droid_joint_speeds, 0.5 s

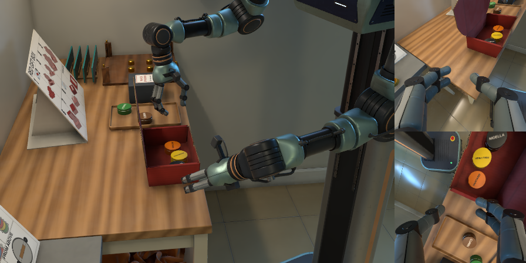R joints -6 34 100 42 -99 -1, 358 -371 132, -13 13 -98, 98 14 -11, 55, tips 0 -37 145, 12 35 146, -12 36 147. L joints 0 -4 89 46 -72 0, 486 43 145, 29 -73 -62, -96 -23 -17, 34, tips 0 26 146, 12 -25 147, -12 -25 147. Torso joints 915. Base. Camera 922 894 834, -40 -77 -50, -89 46 0

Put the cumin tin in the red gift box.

[0.04, 0.26, -0.26, -0.27, 0.27, 0.07, 0.56, 0.000, 0.000, 0.000, 0.000, 0.000, 0.000, 0.000, 0.000, 0.000, 0.00, 0.00, 0.00, 0.00, 0.00, 0.00, 0.73, 0.000, 0.000, 0.000, 0.000, 0.000, 0.000, 0.000, 0.000, 0.000, 0.000, 0.000, 0.000, 0.000]
